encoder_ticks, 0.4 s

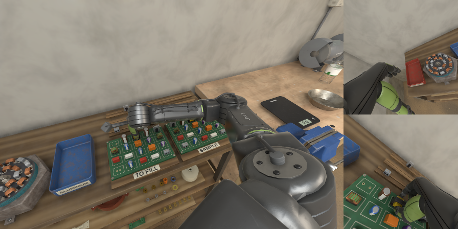R joints 58 49 -71 113 33 -84 80, 501 -215 31, 1 2 -100, 95 -32 1, 8, tips 14 31 124, 15 64 125, 7 45 63, -11 43 56, -22 42 51. L joints -10 119 26 104 105 -63 28, 459 373 330, 0 0 -100, -100 0 0, 96, tips 15 12 123, 21 -106 124, 4 -106 125, -13 -107 122, -28 -104 102. Torso joints 433. Base. Head -42 43. Camera 80 -53 546, 55 -48 -68, -66 -75 0
2708,2602,1245,3332,2419,1089,2957,8,14,31,124,15,64,125,7,45,63,-11,43,56,-22,42,51,1933,3400,2347,3231,3239,1335,2369,96,15,12,123,21,-106,124,4,-106,125,-13,-107,122,-28,-104,102,433,0,0,2048,1576,2541

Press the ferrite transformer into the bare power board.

2683,2596,1232,3306,2398,1117,2960,0,21,75,100,25,20,99,6,45,63,-11,43,55,-22,42,51,1925,3407,2350,3226,3242,1339,2368,96,15,12,123,21,-106,124,4,-106,125,-13,-107,122,-28,-104,102,433,0,0,2048,1576,2540
